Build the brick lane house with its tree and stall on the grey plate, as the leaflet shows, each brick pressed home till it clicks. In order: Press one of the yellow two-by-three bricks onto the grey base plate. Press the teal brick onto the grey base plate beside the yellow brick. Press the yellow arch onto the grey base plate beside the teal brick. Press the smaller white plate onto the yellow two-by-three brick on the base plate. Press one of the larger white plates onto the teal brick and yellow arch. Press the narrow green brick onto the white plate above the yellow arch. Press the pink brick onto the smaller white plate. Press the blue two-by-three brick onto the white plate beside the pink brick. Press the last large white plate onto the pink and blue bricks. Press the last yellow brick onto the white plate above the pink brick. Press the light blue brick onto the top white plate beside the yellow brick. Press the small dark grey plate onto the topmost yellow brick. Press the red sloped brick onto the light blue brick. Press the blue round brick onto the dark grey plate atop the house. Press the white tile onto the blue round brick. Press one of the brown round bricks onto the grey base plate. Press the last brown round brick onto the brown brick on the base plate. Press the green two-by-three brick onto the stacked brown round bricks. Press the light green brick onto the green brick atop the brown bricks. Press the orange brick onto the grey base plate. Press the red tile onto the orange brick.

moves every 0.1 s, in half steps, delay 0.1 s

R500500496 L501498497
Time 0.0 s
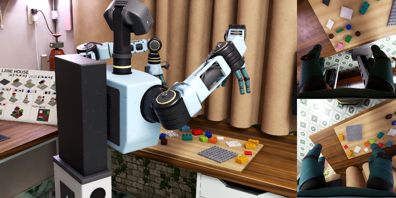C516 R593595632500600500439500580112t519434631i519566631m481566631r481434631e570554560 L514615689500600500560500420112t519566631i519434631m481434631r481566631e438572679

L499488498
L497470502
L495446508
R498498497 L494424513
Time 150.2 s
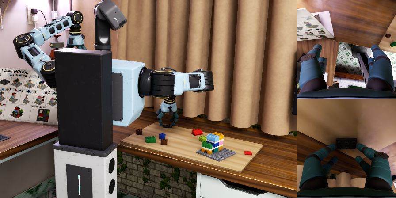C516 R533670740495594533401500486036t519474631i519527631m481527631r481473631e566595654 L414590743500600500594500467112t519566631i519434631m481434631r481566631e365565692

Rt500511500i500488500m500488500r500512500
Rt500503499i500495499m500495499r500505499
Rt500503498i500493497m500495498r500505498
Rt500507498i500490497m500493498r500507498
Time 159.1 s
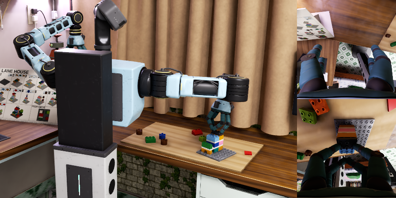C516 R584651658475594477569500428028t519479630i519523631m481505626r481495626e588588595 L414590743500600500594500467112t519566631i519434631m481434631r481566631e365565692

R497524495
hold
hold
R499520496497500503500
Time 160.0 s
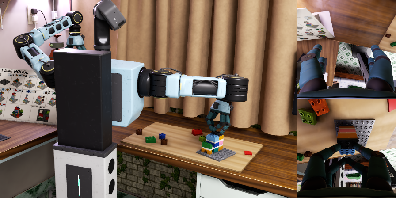C516 R583651658477594477569500428028t519480630i519524631m481505626r481495626e588588595 L413590743500600500594500467112t519566631i519434631m481434631r481566631e365565692

R503496497t500486501i500510500m500528505r500472505
R501490498t500484501i500513500m500529505r500472505
R498480506500494500500t500484501i500516501
R493470517502486499500t500494500i500509500e504490520
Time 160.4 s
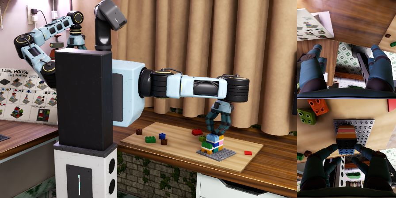C516 R584650658475594476569500428053t519464631i519534631m481532631r481469631e588588595 L414589743500600500594500467112t519566631i519434631m481434631r481566631e365565692

R487470542506468494500t500499500i500502500r500496500e506490544
R481478568511448491500t500502500e505490566
R476490593516430488500e501494584
R471500608520418489500e498494596
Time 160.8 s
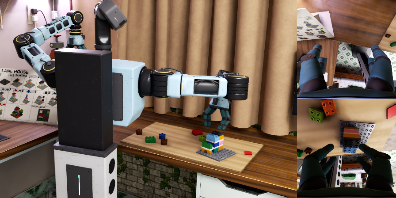C516 R582646666485596476584500446056t519464631i519536631m481535631r481465631e589587603 L414589743500600500594500467112t519566631i519434631m481434631r481566631e365565692

R470508618524410491500
R469516620527408494500
R469524620528406496500
R471530617527408500500
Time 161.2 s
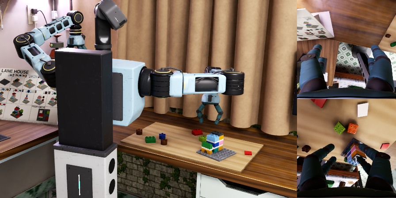C516 R578648683497598482599500485056t519464631i519536631m481536631r481465631e587586618 L414590743500600500594500467112t519566631i519434631m481434631r481566631e365565692

R473540609525414501500
R476548599524424503500
R480558578520438504500
R486562559516454503500
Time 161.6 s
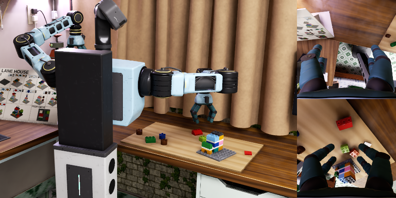C516 R574654700501600494595501530056t519464631i519536631m481536631r481465631e584589629 L414590743500600500594500467112t519566631i519434631m481434631r481566631e365565692

R491560535510472503500
R495552517
R498536506504494501500
hold
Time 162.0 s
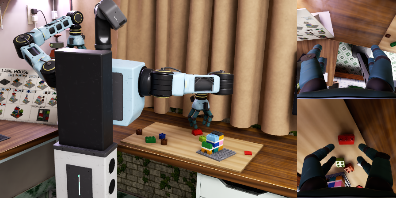C516 R573663707500600499590501545056t519464631i519536631m481536631r481465631e582593632 L414590743500600500594500467112t519566631i519434631m481434631r481566631e365565692

hold
hold
hold
R499512498
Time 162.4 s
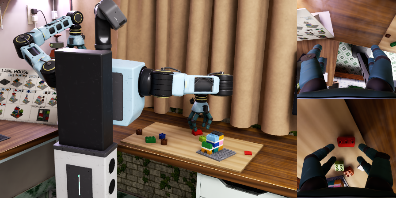C516 R573665707500600500589500545056t519464631i519536631m481536631r481465631e582593632 L414590743500600500594500467112t519566631i519434631m481434631r481566631e365565692

R498522499
R498528499
R499528498500498500500
R499522498
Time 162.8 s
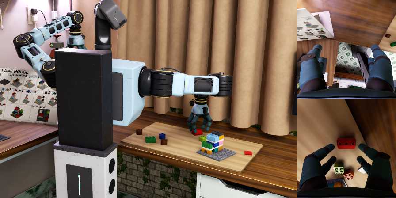C516 R573669707500600499589500545056t519464631i519536631m481536631r481465631e582595633 L414590743500600500594500467112t519566631i519434631m481434631r481566631e365565692

R501516498
hold
hold
hold
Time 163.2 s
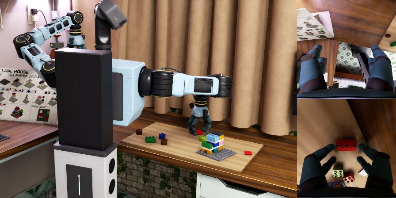C516 R573671707500600500589500546056t519464631i519536631m481536631r481465631e582595633 L414590743500600500594500467112t519566631i519434631m481434631r481566631e365565692

R499500498
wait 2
Rt500512500i500488500m500488500r500512500
hold
Rt500512500i500488500m500488500r500512500
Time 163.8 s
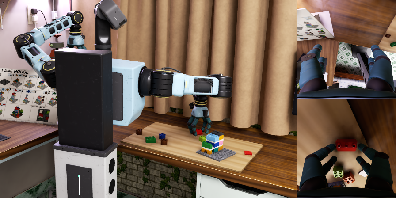C516 R573671707500600500589500546044t519471631i519531632m481528631r481472632e582595633 L414590743500600500594500467112t519566631i519434631m481434631r481566631e365565692

Rt500505499i500490498m500493498r500507498
Rt500514495i500475492m500481493r500519493
Rt500522491i500462484m500471486r500529486
R501488498t500524491i500462484r500526487
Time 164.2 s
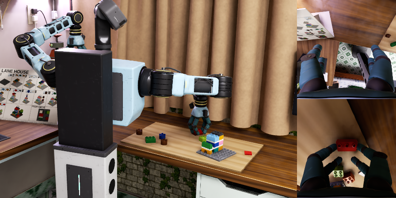C516 R573671707500600500589500546041t519472630i519530631m481506624r481494624e582595633 L414590743500600500594500467112t519566631i519434631m481434631r481566631e365565692

R499470498t500528490i500459481m500482490r500518490e503484497
R500444485502508501500t500527491i500459482m500487494r500513494e512472483
R502418465500522500500i500460482
R505406437500542500500t500526491i500460483m500488494r500512494
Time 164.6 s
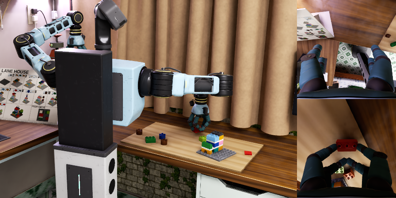C516 R573664705500600500590500543041t519473630i519530631m481506625r481495625e583592631 L414590743500600500594500467112t519566631i519434631m481434631r481566631e365565692

R508404406500562500500t500525492i500461484
R511416382500578500500t500524492i500462484m500489494r500511494
R512428366500588500500i500463485m500490495r500510495
R512444357498594501500t500523493i500464485m500491495r500509495
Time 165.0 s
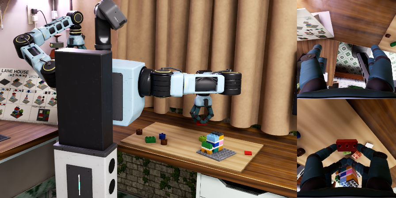C516 R574650690501600501600499508041t519473630i519530631m481506625r481495625e588587614 L414590743500600500594500467112t519566631i519434631m481434631r481566631e365565692

R511456353498598501500i500464486
R511466355498596501500
R510476363498592501500
R508486377498582501500
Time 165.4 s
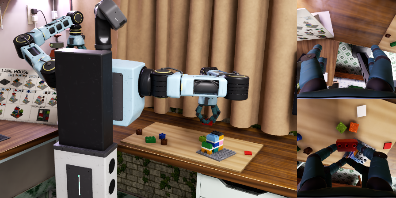C516 R577644665501600501588500453041t519473630i519530631m481506625r481495625e588586591 L414589743500600500594500467112t519566631i519434631m481434631r481566631e365565692

R506496393498572501500
R505508416498556501500
R503520442498538501500
R502524467498522501500
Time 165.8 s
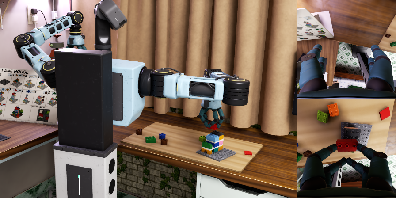C516 R577645653500600501572500430041t519473630i519530631m481506625r481495625e583586577 L414589743500600500594500467112t519566631i519434631m481434631r481566631e365565692

R501518484
Rt500522493i500465486m500492496r500508495
hold
hold
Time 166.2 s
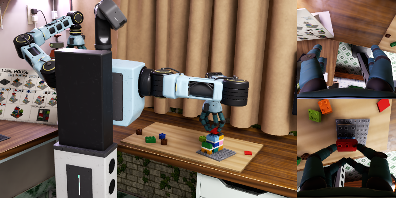C516 R578647651500600500569500427041t519473630i519530631m481506625r481494625e582586575 L414590743500600500594500467112t519566631i519434631m481434631r481566631e365565692

hold
Rt500523493i500464485m500491495r500510495
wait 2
R498508499499500498500
R498514501497500497500
R499518502
R499514502
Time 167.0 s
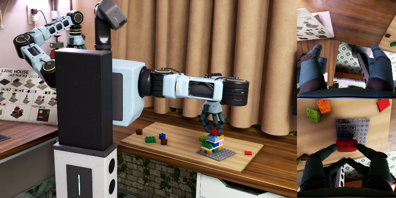C516 R578649652501600498569498427041t519473630i519530631m481506625r481495625e583586576 L414590743500600500594500467112t519566631i519434631m481434631r481566631e365565692

hold
R500504500
hold
hold
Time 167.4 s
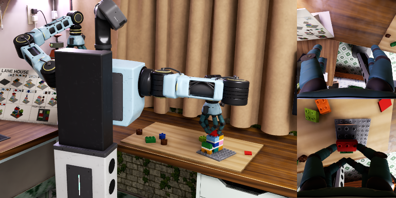C516 R578650652501600498569498427041t519473630i519530631m481506625r481495625e583586577 L414590743500600500594500467112t519566631i519434631m481434631r481566631e365565692

R499504498
R499506498
R499506498
hold
hold
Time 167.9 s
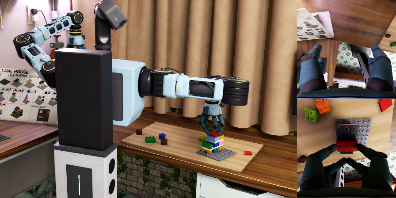C516 R578651652501600499569498427041t519473630i519530631m481506625r481495625e583586577 L414590743500600500594500467112t519566631i519434631m481434631r481566631e365565692

R501508498
R501516498
R499522498
R499526498500500500500
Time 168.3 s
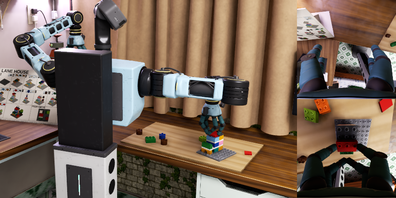C516 R578652652502600499569498427041t518473630i519530631m481506625r481495625e583586577 L414590743500600500594500467112t519566631i519434631m481434631r481566631e365565692

hold
hold
hold
R501518496t500523493i500462486m500490495
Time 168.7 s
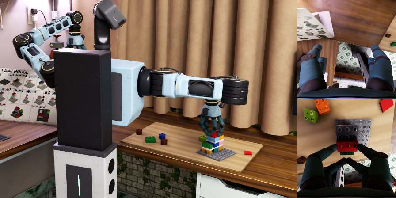C516 R578652652503600500569498427041t518474630i519530631m481506625r481494625e583586577 L413590743500600500594500467112t519566631i519434631m481434631r481566631e365565692

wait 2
R501506496t500512497i500480495m500495497r500505497
R501496496t501500500i500500499m500501500r500501500e499506502
R501492498t500498500i500502500m500502500r500498500e499506502
R501486498t500496500i500504500m500504500r500496500e501504502
